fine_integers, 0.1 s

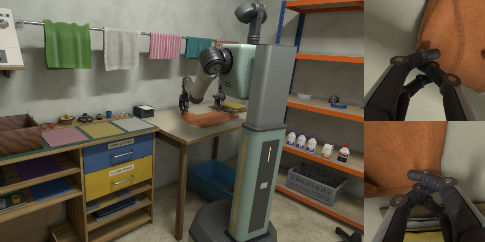R 699 -299 797, 4 2 -100, 95 30 4, 0, tips 0 12 138, 23 -15 139, 0 19 152, -23 -15 139. L 673 55 809, 4 2 -100, -95 -31 -4, 0, tips 0 -4 143, 23 14 139, 0 -16 151, -23 15 139. Base. Camera -973 927 1286, 85 -44 -29, -45 -89 6
69916,-29892,79682,18447,25219,624,0,0,1166,13766,2303,-1499,13852,0,1872,15220,-2303,-1487,13850,67276,5504,80860,-25128,18247,-306,0,0,-439,14271,2303,1382,13862,0,-1568,15099,-2303,1475,13870,0,0,0

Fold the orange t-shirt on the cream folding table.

69851,-29969,79738,18447,25218,623,0,0,2463,12707,2303,-1513,13851,0,-1715,13552,-2303,-1501,13850,67102,5424,81054,-25128,18247,-305,0,0,-2680,12437,2303,1337,13862,0,1783,13564,-2303,1406,13868,-5,-13,1
